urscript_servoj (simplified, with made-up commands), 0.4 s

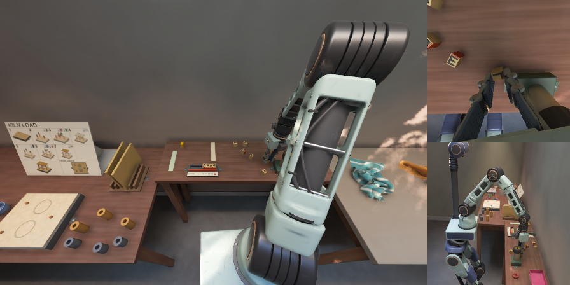R joints 23 32 -2 113 3 35 -37, 437 -189 37, 0 1 -100, 17 -99 -1, 21. Torso joints 383. Base. Camera 0 130 659, 68 -4 -73, -6 -100 0
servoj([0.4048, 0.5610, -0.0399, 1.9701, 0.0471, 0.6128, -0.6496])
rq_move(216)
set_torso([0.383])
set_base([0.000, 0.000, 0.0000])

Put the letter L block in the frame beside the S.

servoj([0.3290, 0.4526, -0.0722, 1.9914, 0.0560, 0.7007, -0.4973])
rq_move(255)
